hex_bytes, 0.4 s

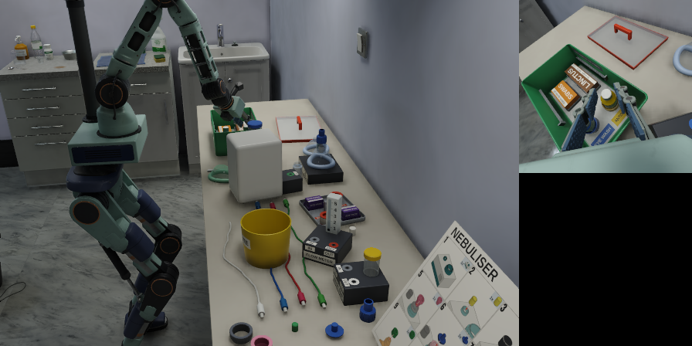R -73 688 1883, 34 69 64, 88 0 -47, 39. Base. Camera 793, -1 43 90, 100 2 0

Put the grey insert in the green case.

91993B5C17B57D283EC83800800800
